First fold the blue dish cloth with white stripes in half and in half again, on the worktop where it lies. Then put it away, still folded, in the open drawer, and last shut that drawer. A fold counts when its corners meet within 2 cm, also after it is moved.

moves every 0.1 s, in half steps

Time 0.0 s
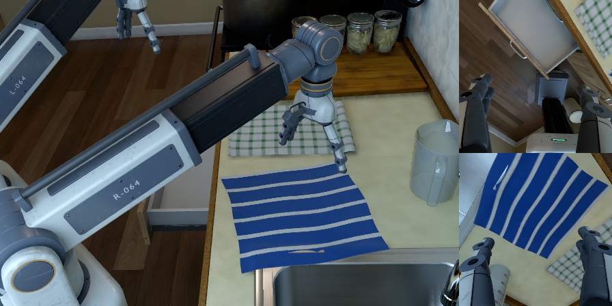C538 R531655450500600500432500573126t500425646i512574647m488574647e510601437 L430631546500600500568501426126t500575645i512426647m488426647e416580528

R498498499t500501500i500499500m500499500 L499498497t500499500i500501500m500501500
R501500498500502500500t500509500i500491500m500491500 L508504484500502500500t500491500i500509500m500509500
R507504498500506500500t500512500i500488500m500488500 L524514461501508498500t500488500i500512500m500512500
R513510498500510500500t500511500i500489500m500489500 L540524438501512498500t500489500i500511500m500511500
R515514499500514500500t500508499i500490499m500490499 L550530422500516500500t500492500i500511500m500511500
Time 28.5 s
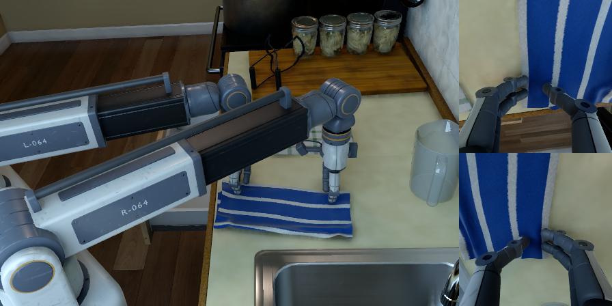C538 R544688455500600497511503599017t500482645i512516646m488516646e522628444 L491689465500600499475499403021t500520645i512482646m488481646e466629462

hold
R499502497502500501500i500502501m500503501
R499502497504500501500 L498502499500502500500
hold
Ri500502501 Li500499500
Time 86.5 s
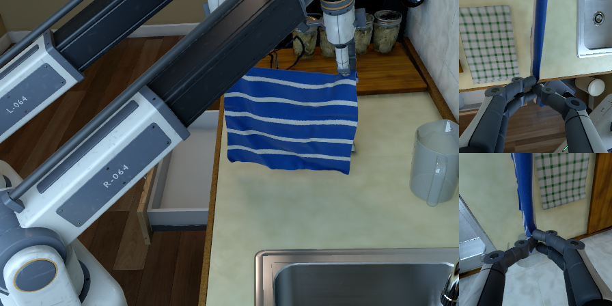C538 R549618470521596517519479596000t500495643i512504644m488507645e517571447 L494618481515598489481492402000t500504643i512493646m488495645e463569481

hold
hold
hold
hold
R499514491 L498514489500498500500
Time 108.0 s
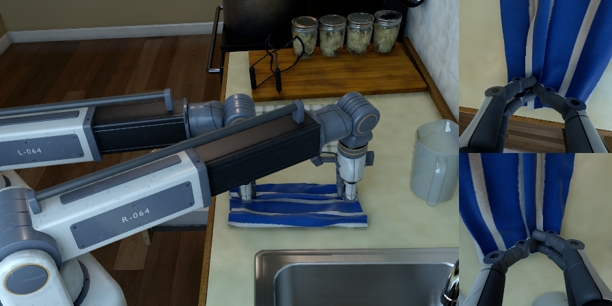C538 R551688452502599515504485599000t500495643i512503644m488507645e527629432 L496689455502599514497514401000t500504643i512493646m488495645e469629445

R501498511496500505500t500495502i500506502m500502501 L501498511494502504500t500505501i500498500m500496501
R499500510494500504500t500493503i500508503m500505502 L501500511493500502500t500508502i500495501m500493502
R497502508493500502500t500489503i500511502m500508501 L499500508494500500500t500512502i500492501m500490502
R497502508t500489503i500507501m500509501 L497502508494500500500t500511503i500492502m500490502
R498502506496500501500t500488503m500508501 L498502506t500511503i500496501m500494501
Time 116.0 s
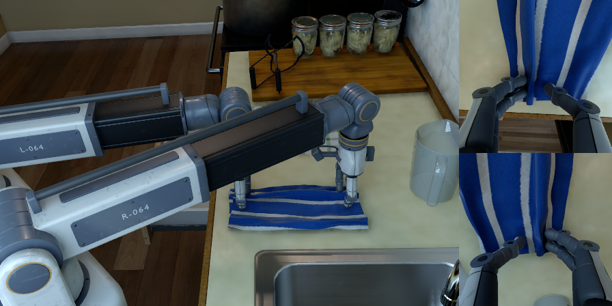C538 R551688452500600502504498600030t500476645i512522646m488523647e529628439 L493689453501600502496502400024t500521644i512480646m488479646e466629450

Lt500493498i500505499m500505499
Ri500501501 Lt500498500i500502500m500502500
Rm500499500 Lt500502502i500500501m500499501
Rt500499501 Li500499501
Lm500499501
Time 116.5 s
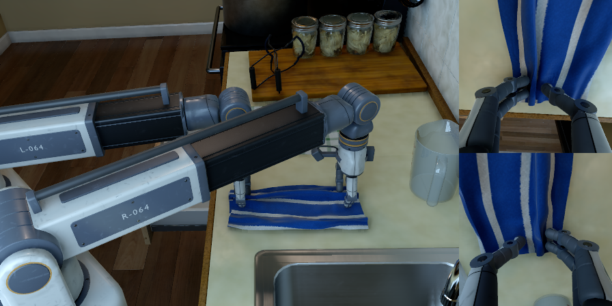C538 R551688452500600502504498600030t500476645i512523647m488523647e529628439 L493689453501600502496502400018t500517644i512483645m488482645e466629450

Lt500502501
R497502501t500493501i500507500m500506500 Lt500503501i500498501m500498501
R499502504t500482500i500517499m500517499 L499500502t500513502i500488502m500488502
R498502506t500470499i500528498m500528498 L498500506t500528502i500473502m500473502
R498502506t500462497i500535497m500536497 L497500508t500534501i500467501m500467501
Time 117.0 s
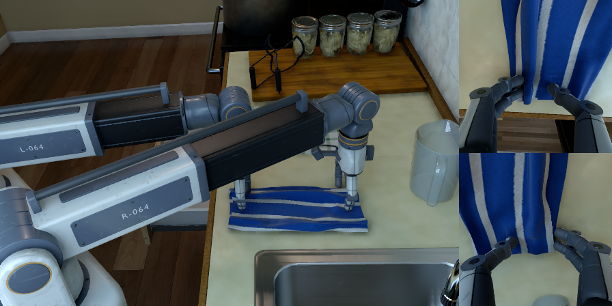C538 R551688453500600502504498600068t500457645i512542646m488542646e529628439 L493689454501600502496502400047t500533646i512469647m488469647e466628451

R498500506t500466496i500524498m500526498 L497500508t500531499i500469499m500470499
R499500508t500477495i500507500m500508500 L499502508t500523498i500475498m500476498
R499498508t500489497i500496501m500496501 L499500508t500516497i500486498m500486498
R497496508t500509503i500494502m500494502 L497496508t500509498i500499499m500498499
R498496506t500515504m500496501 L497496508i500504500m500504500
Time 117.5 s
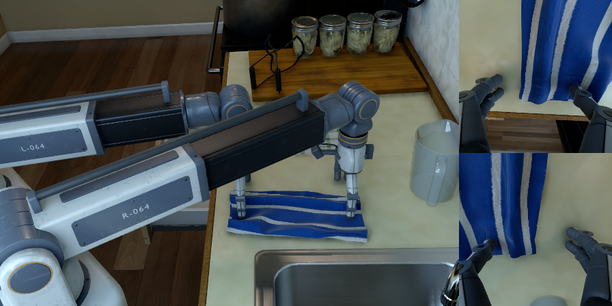C538 R551688454500600502504498600103t500435643i512554646m488555646e529629441 L493689456501600502496502400103t500563644i512443646m488443646e467629452

R497496508t500514504 L498496506t500495502i500505501m500505501
R497496508t500509501 L498496506t500492502
R497498508t500507501 L498498506t500492502
R498496506t500506501 L499498508
R498490506 L499498508
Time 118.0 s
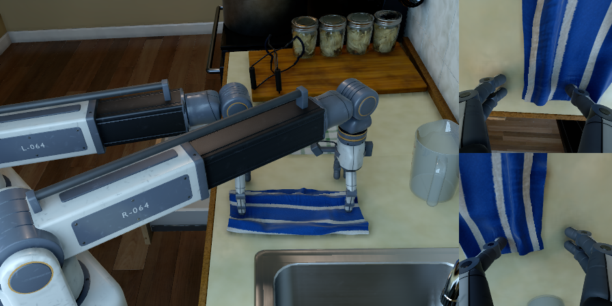C538 R551688456500600502504498600090t500447646i512553647m488554646e529628443 L493689458501600502496502400092t500556646i512447647m488447647e467628454

R500482506t500505500i500495500m500493500 L497496508t500498500
R499466504t500510500i500488500m500487501 L498490506
R497454501m500487501 L498480506t500496500i500506500m500506500
R498448499t500507500i500488500m500488500 L499466504t500489500i500512500m500512500
R498454499t500504500i500488500m500489500 L497456501t500489500m500512500
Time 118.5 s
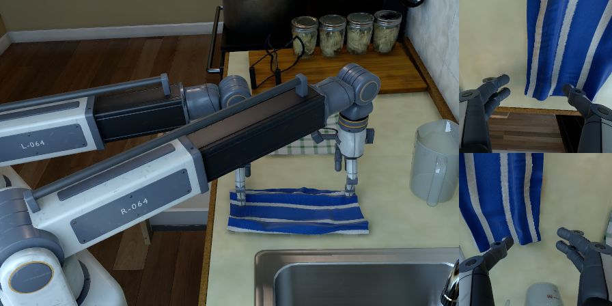C538 R552679457500600502504498600065t500457646i512540647m488539647e529622443 L493685459501600502496502400077t500548646i512454647m488454647e467626455

R498470499t500504500i500488500m500488500 L498450499t500491500i500512500m500512500
Rt500507500i500494500m500495500 L498454499t500495500i500512500m500512500
Rt500511500i500495500m500494500 L498470499t500496500i500512500m500512500
Rt500501500i500498500m500498500 Lt500494500i500505500m500505500
Rt500504499i500493499m500493499 Lt500489500i500505500m500505500
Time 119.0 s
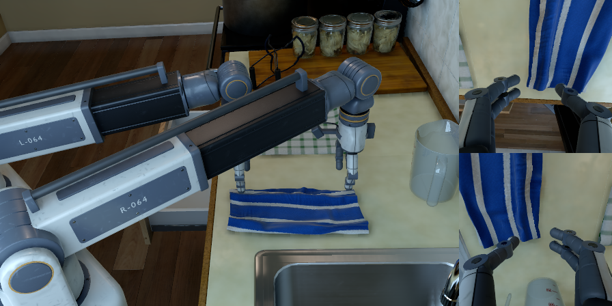C538 R551677457500600502504498600048t500465646i512530647m488529647e529619443 L493678459501600502496502400053t500539646i512468647m488468647e467619455

Rt500505500i500498500m500498500 Lt500499500i500502500m500501500
Rt500507499i500497499m500497499 Lt500496499i500507499m500506499
Rt500501500i500501500m500501500 Lt500495500i500502500m500502500
Rt500502500 Lt500494499i500503499m500503499
Rt500501500 L497496501t500499500i500501500m500501500
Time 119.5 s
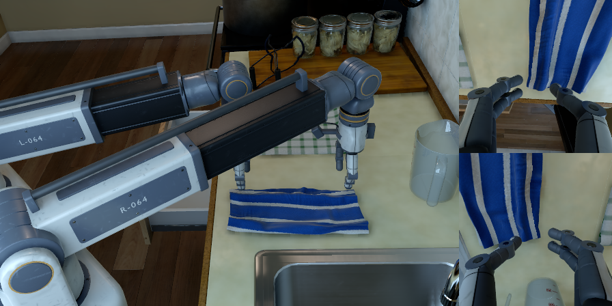C538 R551677457500600502504498600040t500470645i512528646m488527646e529619443 L493678459501600502496502400041t500531645i512473646m488472646e467619455

R491496495500510500500 L494490517500506500500t500495500i500505500m500504500
R482494492500526500500 L489480539499516502500
R474494489500536500500 L483470564497526501500i500504500m500504500
R472494490500538500500 L479462582497534501500t500496500i500503500m500504500
R472492489500538500500 L476460591498538499500t500496500
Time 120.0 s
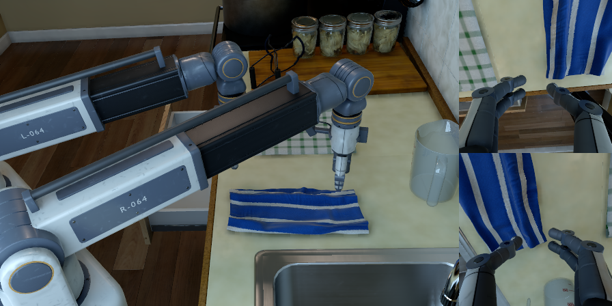C538 R547676455500600502528498596040t500471645i512528646m488527647e525619441 L490672473500600501477501403031t500525645i512478646m488477646e465615465

R472492489500538500500 L476458591500540500500i500502500
R472492489500538500500 L479464582500536500500t500500501i500501500m500500501
R472494489500538500500 L481468568500532500500t500498500i500502500m500502500
R472494489500538500500 L485476550500532500500t500499500i500500501m500501500
R472494489500538500500 L490482537500536500500
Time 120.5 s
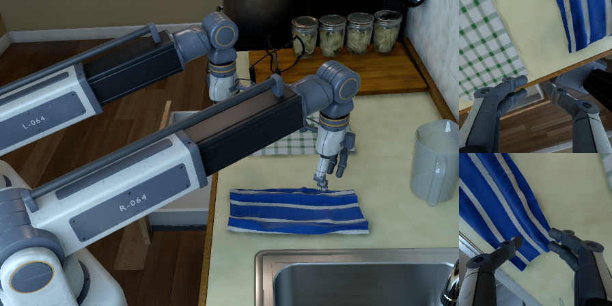C538 R540675452501600502558498581040t500471645i512528646m488527647e519618438 L486664491500600500448500414026t500523645i512480647m488479646e462608482

R472494489500538500500 L490486530500538500500i500499500
R472494489500538500500 L490486528500540500500
R472494489498538499500 L490484530502540501500
R472492489498538499500 L490484530502540501500
R472494489500538500500 L490484530500540500500
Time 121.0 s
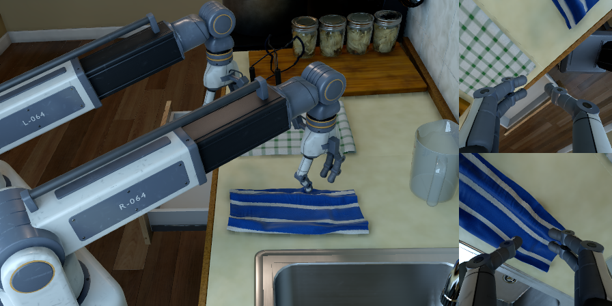C538 R534674449502600501582498558040t500471645i512528646m488527647e512617436 L484661498499600500422500437027t500523645i512479647m488479646e461606488

R472494489500538500500 L490486530500540500500
R472494489500538500500 L490486528500540500500
R472494489500538500500 L489486528500540500500
R473494487500538500500 L488486530501540498500
R473494487500538500500 L490486530501540498500
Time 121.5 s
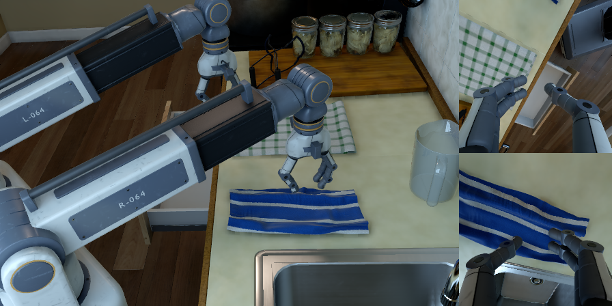C538 R528674447502600501596498528040t500471645i512528646m488527647e505617434 L482658506500600500405500468027t500523645i512479647m488479646e460603495

R472492489500536500500 L490484528500538500500
R472494489500536500500 L490484528500538500500
R472494489500538500500 L490484530500540500500
R472494489500538500500 L490486530500540500500
R480494491500528500500 L493488521500528500500
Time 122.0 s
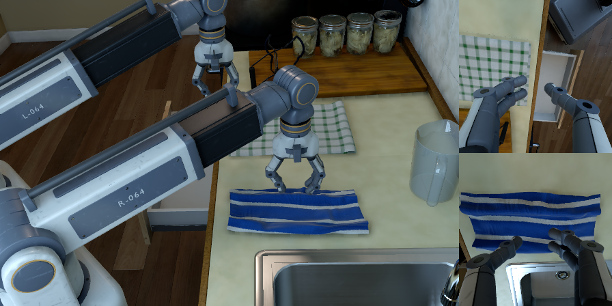C538 R521673444502600500600498496040t500471645i512528646m488527647e499616431 L480655514500600500400500501027t500523645i512479647m488479646e458600502

L495494509
hold
hold
hold
hold
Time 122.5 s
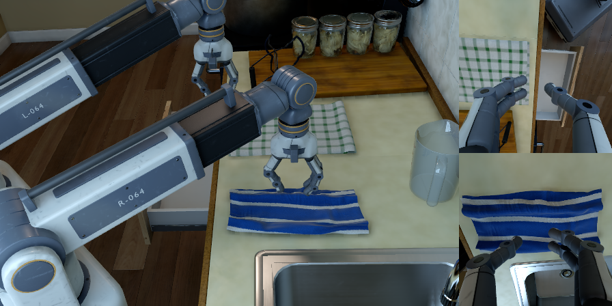C538 R521673444502600500600498493040t500471645i512528646m488527647e498616431 L480655514500600500400500503027t500523645i512479647m488479646e458600503

hold
R499498497 L499498497
hold
hold
L499498497
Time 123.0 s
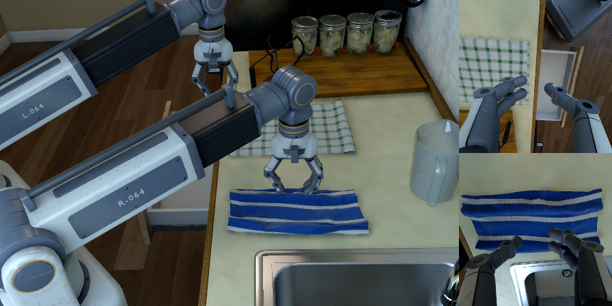C538 R521673444502600500600498493040t500471645i512528646m488527647e498616430 L480655514500600500400500503027t500523645i512479647m488479646e458600502

hold
hold
R499518497
R501540498500498500500 L498496499
R501552496
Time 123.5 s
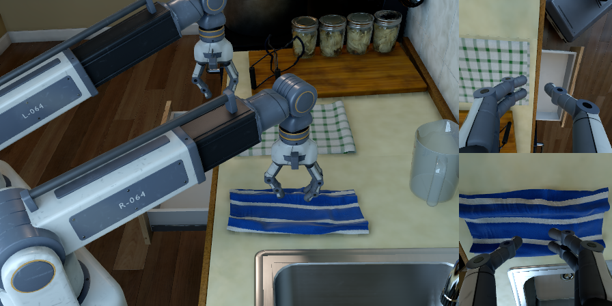C538 R521678443502600500600498494040t500471645i512528646m488527647e498619430 L480655514500600500400500503027t500523645i512479647m488479646e458600502

R501548498501498498500
R499540497501498498500
R498532499
R499518497
R498506499
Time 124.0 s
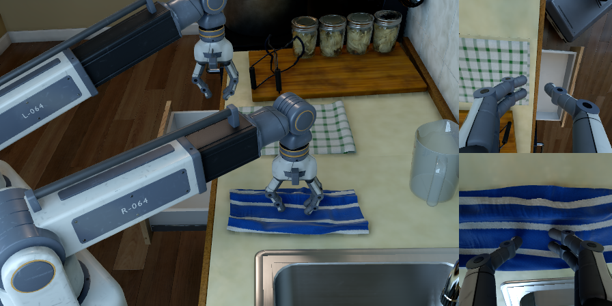C538 R521687443503600500600497495040t500471645i512528646m488527647e498628430 L480655514500600500400500503027t500523645i512479647m488479646e458600502

hold
hold
R498498499
R499500497
R499502497
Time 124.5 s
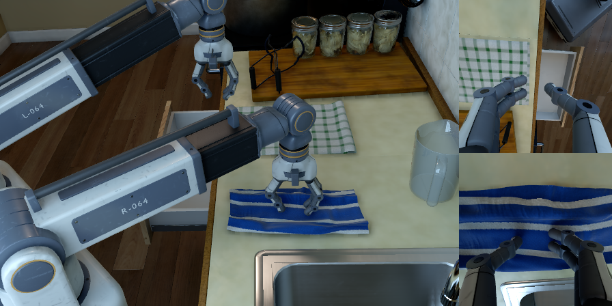C538 R521687443503600500600497495040t500471645i512528646m488527647e498628430 L480655514500600500400500503027t500523645i512479647m488479646e458600502

R498502499
R498502499
R498502499
R498504499
hold
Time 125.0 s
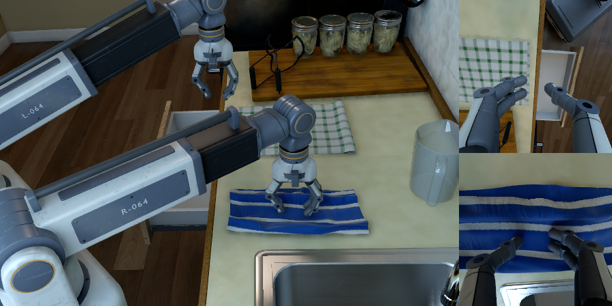C538 R521688443503600500600497495039t500471645i512528646m488528647e498629430 L480655514500600500400500503027t500523645i512479647m488479646e458600502

hold
Rt500499501
hold
hold
R498504499498500499500
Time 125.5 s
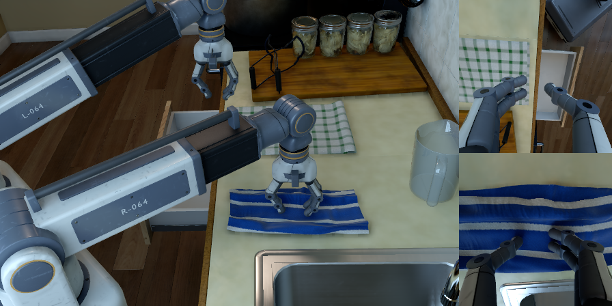C538 R521688443502600500600498495039t500471645i512528646m488528647e498629430 L480655514500600500400500503027t500523645i512479647m488479646e458600502

R500502500497500501500
hold
R499502497499500502500
Rm500501500
R498502499
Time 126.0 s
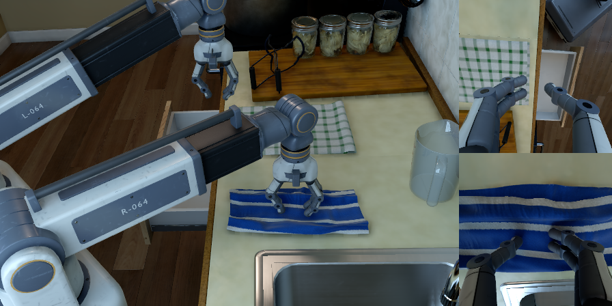C538 R521688443501600499600499495040t500471646i512528646m488528646e499629431 L480655514500600500400500503027t500523645i512479647m488479646e458600502

hold
Ri500500501
hold
Rt500502500i500498500m500498500
Rt500505499i500497500m500497500
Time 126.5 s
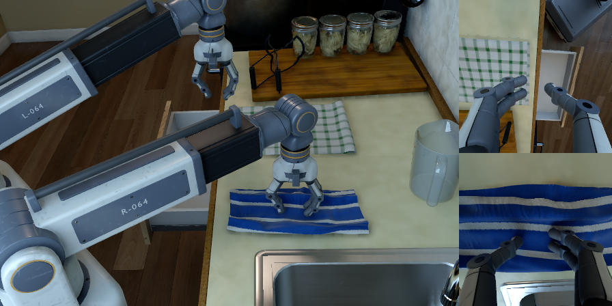C538 R521688443501600499600499495039t500472646i512528646m488527646e499629431 L480655514500600500400500503027t500523645i512479647m488479646e458600502

R498504499503500499500t500511497i500493498m500493498
Rt500514496i500490498m500490498
Rt500512497i500490498m500491498
R498500499498500499500t500508498i500492499m500493499
R498500499499500497500t500506499i500493499m500494499
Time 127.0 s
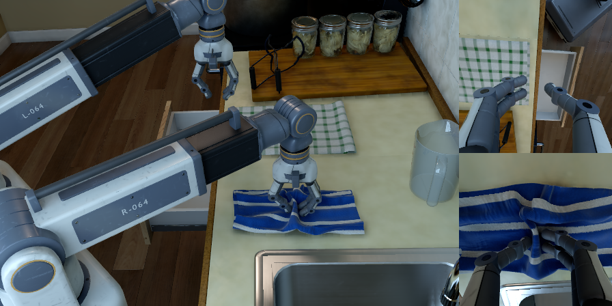C538 R521689443502600500600498495012t500487642i512516644m488517644e498629430 L480655514500600500400500503027t500523645i512479647m488479646e458600502

R496502499t500505499i500494499m500494499
R496502499501500498500t500504499
R498502499501500498500t500504500i500496500m500495500
R498500499499500496500t500503500i500496500
R498502499499500496500t500503500m500496500
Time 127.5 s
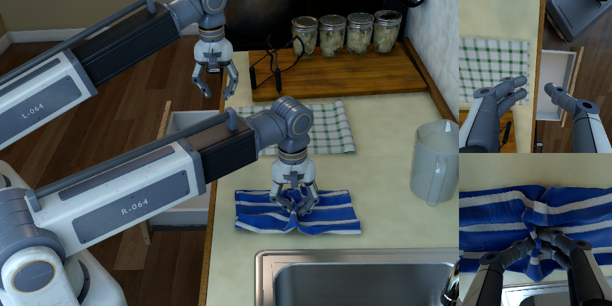C538 R521689443505600500600495495001t500492641i512510644m488511644e497629430 L480655514500600500400500503027t500523645i512479647m488479646e458600502

R496502499499500496500t500504499i500496500m500496500
hold
R498502499501500498500t500504499i500496499m500496499
R498504499i500496499m500495499
Rt500504499
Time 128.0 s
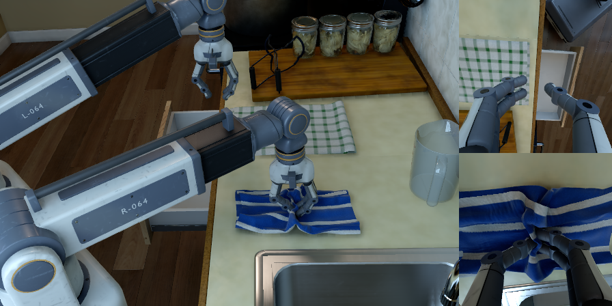C538 R521689443507600500600493495000t500493642i512509644m488510644e495629430 L480655514500600500400500503027t500523645i512479647m488479646e458600502

Ri500496499
R498502499500500500500t500505499
Ri500495499m500495499
Rt500505498
Rt500505498m500494499
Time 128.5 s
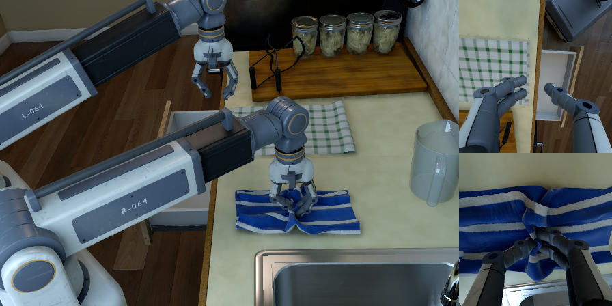C538 R521689443507600500600493495000t500494642i512509645m488510645e495629430 L480655514500600500400500503027t500523645i512479647m488479646e458600502

Ri500494498
Rt500506498m500494498
hold
Rm500493498
Ri500494498
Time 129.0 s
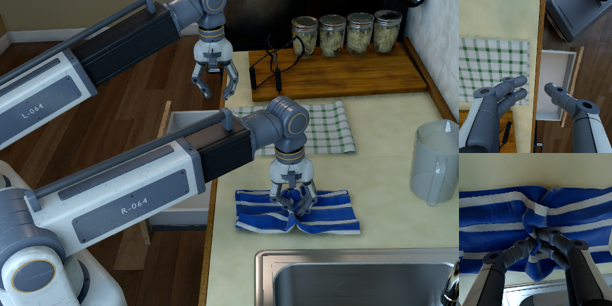C538 R521689443508600500600492495000t500494643i512509645m488509645e495629430 L480655514500600500400500503027t500523645i512479647m488479646e458600502

R499494504502506501500 L497498501500508500500
R496474511502518501500 L496498505500522500500
R494454517503530503500t500507497i500493498 L494498506500534500500
R493442521503536503500 L491498508501538498500
R494440525503538503500m500493498 L491498508501538498500
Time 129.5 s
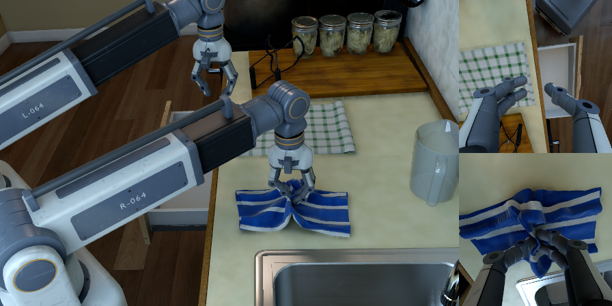C538 R520680447506600500596494474000t500494643i512508645m488508645e496623432 L479655516500600500403500526027t500523645i512479647m488479646e457600503

R493440533503538503500 L491496508500538500500
R490446535503536503500m500493497 L493496508500538500500
R491456533503536503500t500508497i500493497 L493498508500538500500
R492464529503536503500 L493498508500538500500
R492470531503538503500m500493497 L491498508500538500500
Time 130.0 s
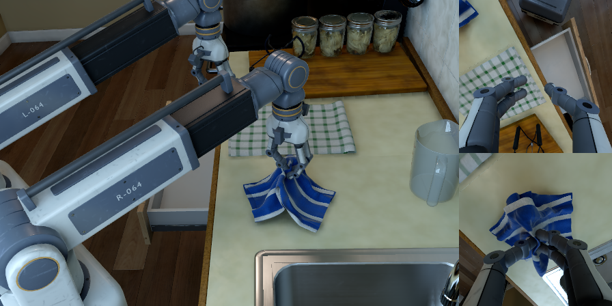C538 R519669455503600501584498445000t500494643i512508645m488508646e496614439 L478655518499600500417500556027t500523645i512479647m488479646e456600505

R491470533503538503500t500508496 L492498506501538498500
R489470534503538503500i500492497 L492498506501536498500
R490470537505538504500 L493496508500536500500
R488470540506538502500 L493496508502538501500
R488470540503538503500 L493498508502538501500
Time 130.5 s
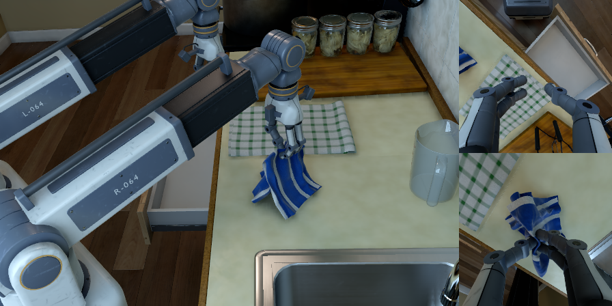C538 R516662465502600504561502421000t500494643i512508646m488508646e496608446 L476655520500600500440499580027t500523645i512479647m488479646e455600507

R488470540503538503500 L491498508500538500500
R488470540503538503500 L493498508500536500500
R488470540505538504500 L494496506501536498500
R488468540505538504500 L494496506501538498500
R488470540503538503500 L491498508500538500500
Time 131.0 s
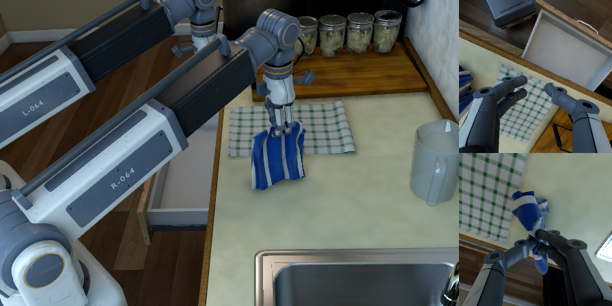C538 R514655475500600507531507405000t500494643i512508646m488508646e496602454 L475655522500600500469500595027t500523645i512479647m488479646e454600508

R488470540503538503500 L491498508500538500500
R488470540503538503500 L492498506500538500500
R489470539504538501500 L494496506500538500500
R490470537504536501500 L493496508500536500500
R492478529504528501500 L494498506500528500500
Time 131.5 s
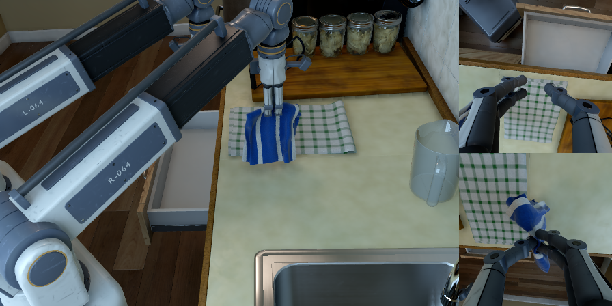C538 R512648486500600510500510400000t500494643i512508645m488508646e494596462 L473655524500600500501500600027t500523645i512479647m488479646e453600511

R495486515
L498498499500504500500
hold
hold
hold
